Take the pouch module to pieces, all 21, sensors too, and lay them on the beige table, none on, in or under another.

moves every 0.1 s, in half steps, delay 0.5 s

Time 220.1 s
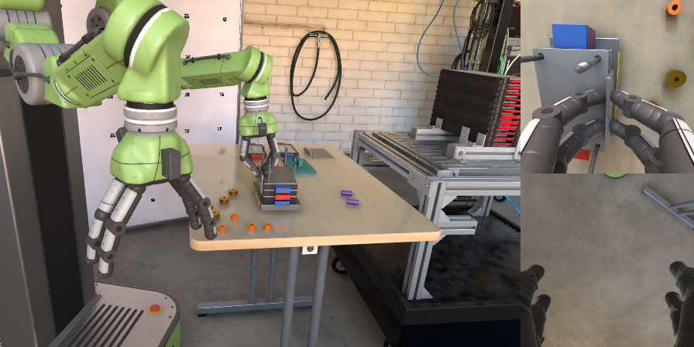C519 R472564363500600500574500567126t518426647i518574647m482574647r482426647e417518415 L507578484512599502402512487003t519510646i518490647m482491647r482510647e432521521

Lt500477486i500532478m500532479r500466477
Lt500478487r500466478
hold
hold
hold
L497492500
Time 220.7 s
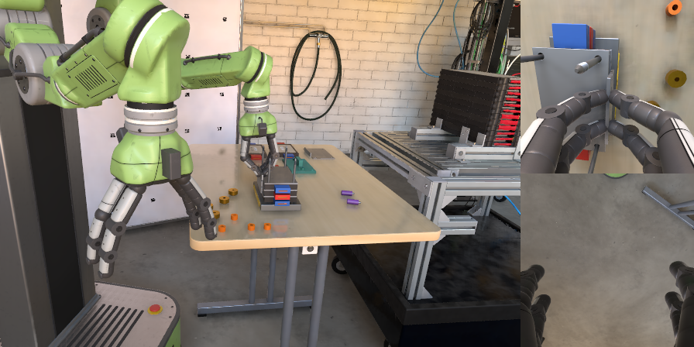C519 R472564363500600500574500567126t518426647i518574647m482574647r482426647e417518415 L507579484512599502402512487000t519507645i518494646m482493646r482507646e432521521

L497484500500500497500
L499464502
L499442502
L500420500
L499416502e511474493
L499440502
L500474500
hold
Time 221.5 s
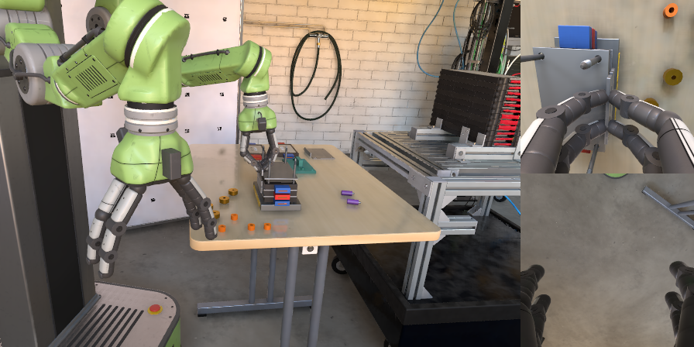C519 R472564363500600500574500567126t518426647i518574647m482574647r482426647e417518415 L507574484513599501402513486000t519507645i518494646m482493646r482507646e431520521

hold
L526496532
L554494563
L576496590500498500500
L586498603
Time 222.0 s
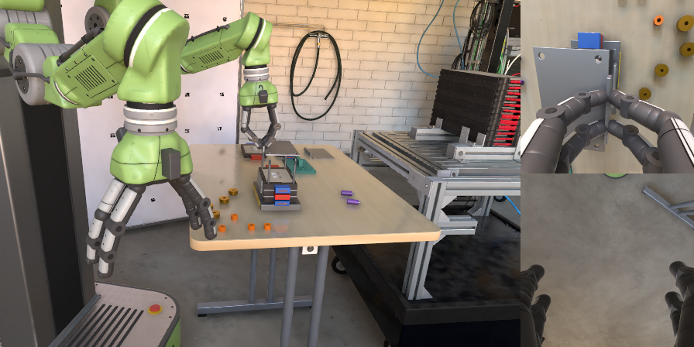C519 R472564363500600500574500567126t518426647i518574647m482574647r482426647e417518415 L507560484513599501402513487000t519507645i518494646m482493646r482507646e433515520

L591500613
L590502614500498497500
L585514613
L581530612
L576548611503498497500
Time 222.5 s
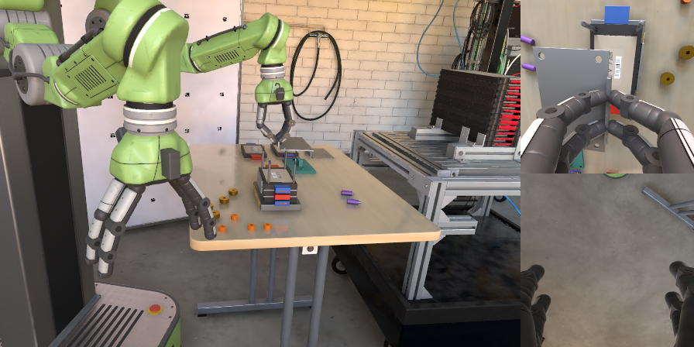C519 R472564363500600500574500567126t518426647i518574647m482574647r482426647e417518415 L518560497512599501402512486000t519507645i518494646m482493646r482507646e438514521

Re501498498 L570562606e561514536
L567570603
L563574602500498497500
L560576600501498496500
L552580591r500468479
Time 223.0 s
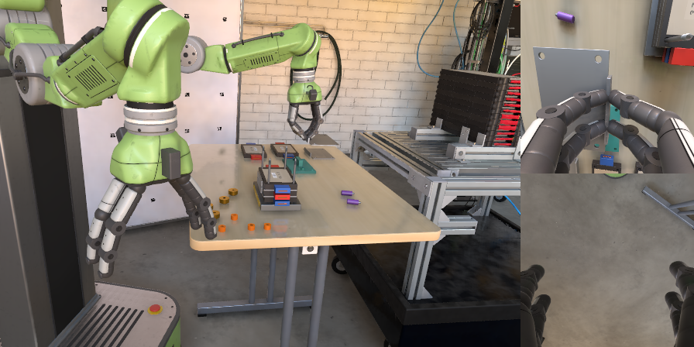C519 R472564363500600500574500567126t518426647i518574647m482574647r482426647e417518415 L540565525512599501402512485000t519507645i518494646m482493646r482507646e455513527

L534570562
L516554531
L502534510
L499518502
L498506499
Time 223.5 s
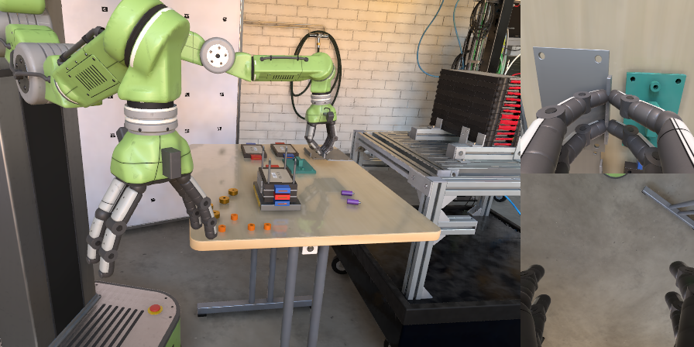C519 R472564363500600500574500567126t518426647i518574647m482574647r482426647e417518415 L557584551511599501402512483000t519507645i518494646m482493646r482507646e472513538

hold
hold
hold
hold
hold
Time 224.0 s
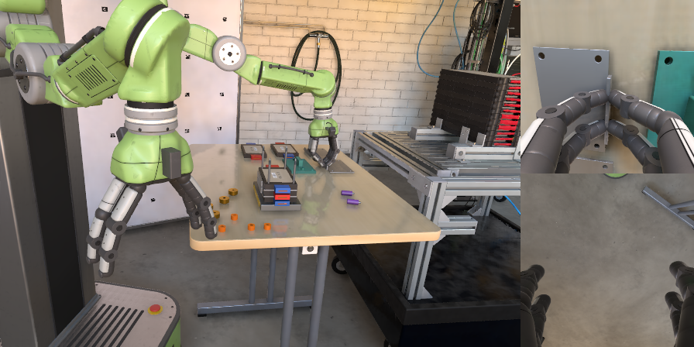C519 R472564363500600500574500567126t518426647i518574647m482574647r482426647e417518415 L560595558513599502402513483000t519507645i518494646m482493646r482507646e479512542

hold
L497498497
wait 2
L497498500
hold
Lt500489495i500517491m500518491r500482492
L497498500500498500500t499500500i500501500m500501500r500499500
Lt500501500i500499500m500499500r500501500
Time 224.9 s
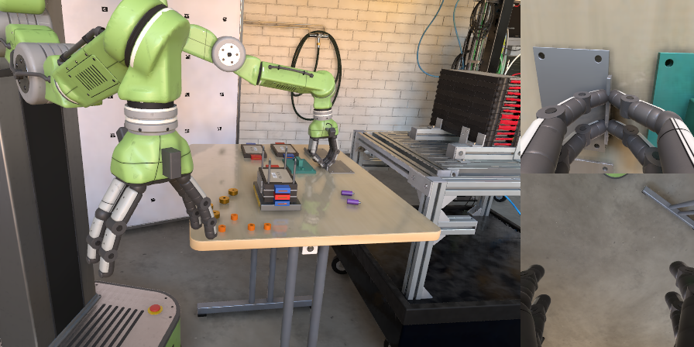C519 R472564363500600500574500567126t518426647i518574647m482574647r482426647e417518415 L560595557513599502402513483000t519507646i518494646m482493646r482507646e479512542

L497500500500500500500t500501500i500499500m500499500r500501500
L497494500t500502499i500499499m500499499r500502499
L497484500t500502499i500498499m500498499r500502499
L492462491500504500500t500510500i500489500m500490500r500510500
L483436473499512502500t500514501i500484500m500485500r500515500
L465424445500522503500t500518501i500481500m500482500r500518500
L447426414499534504500t500518500i500481500m500481500r500519500
L435434394499544507500t500518500i500481500m500481500r500519500
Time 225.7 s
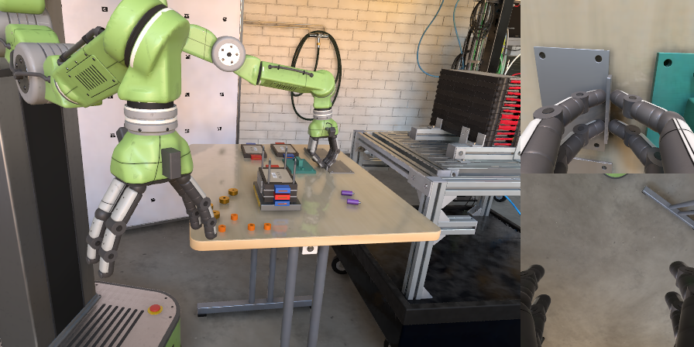C519 R472564363500600500574500567126t518426647i518574647m482574647r482426647e417518415 L560594557513599502402513483003t518510646i518491646m482490646r482510647e479512542

L432438388501550508500t500518500i500481500m500481500r500519500e452506457
L430442387501554508500t500518500i500481500m500481500r500519500e458504460
Re503506497 L430442387501556511500t500518500i500481500m500481500r500519500
L432446385501558511500t500518500i500481500m500481500r500519500
L430450384502558510500t500515501i500481500m500481500r500519500
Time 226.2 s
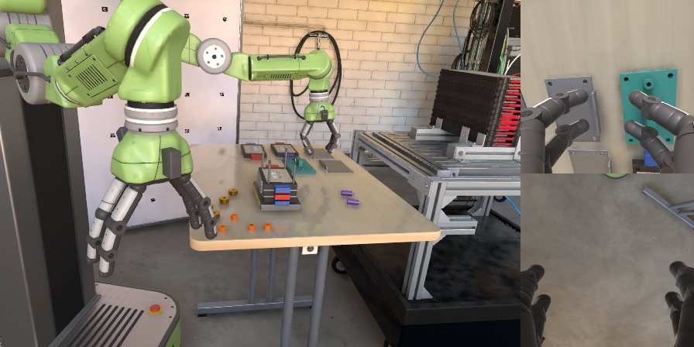C519 R472564363500600500574500567126t518426647i518574647m482574647r482426647e417518415 L552579544512599500401512501047t518533646i518469646m482470646r482530646e470514537

L427464381504554508500t500518499i500482499m500481499r500519499
L425478377502548507500t500514497i500484497m500484497r500516497
L430492384502540507500t500511497
L439500399500530506500
L456502431500520506500
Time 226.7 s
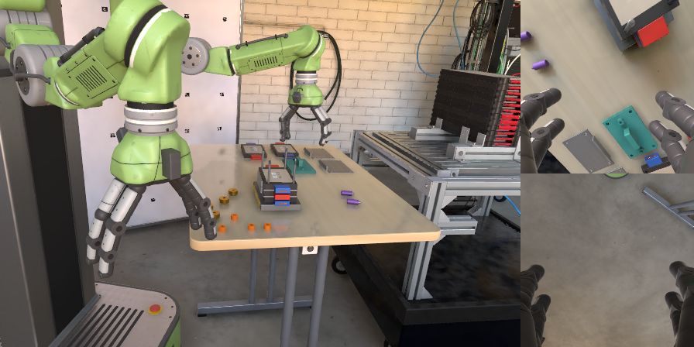C519 R472564363500600500574500567126t518426647i518574647m482574647r482426647e417519415 L536564516505600498412505547104t518561647i518441647m482441647r482559647e457514526

L477502468t500499500
L494500492499502502500t500499500
hold
hold
hold
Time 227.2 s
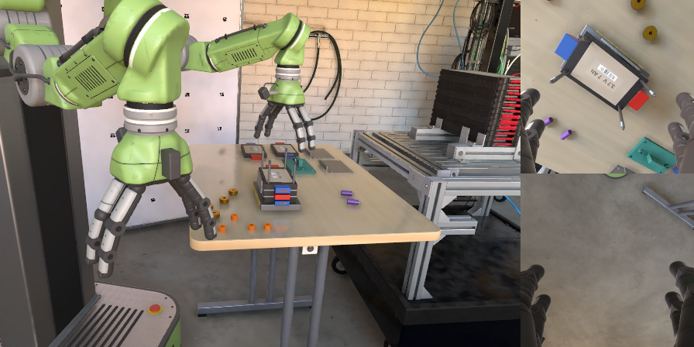C519 R472564363500600500574500567126t518426647i518574647m482574647r482426647e417519415 L519560487501600500433500575126t518579644i518422644m482422644r482578644e449512517

L499528502500502500500
L499560502
L499588502500502500500
L500592503
Re501498498 L497576503e495542503
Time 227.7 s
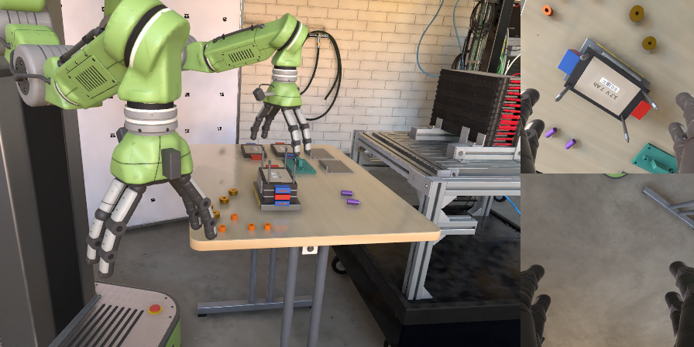C519 R472564363500600500574500567126t518426647i518574647m482574647r482426647e417519415 L518561485499600500435499576126t518579644i518422644m482422644r482578644e448512515

L499546502
L499520502
hold
hold
hold
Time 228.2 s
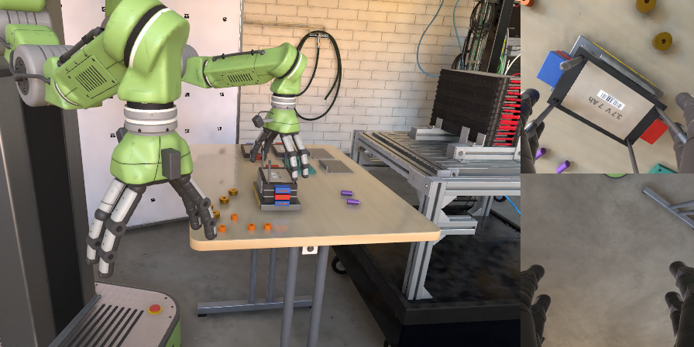C519 R472564363500600500574500567126t518426647i518574647m482574647r482426647e417519415 L518579485499600501436499577126t518579644i518422644m482422644r482578644e448519516

hold
hold
L499500502
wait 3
Lt500494502i500504502m500503502r500495502
Lt500488503i500510503m500509503r500490503
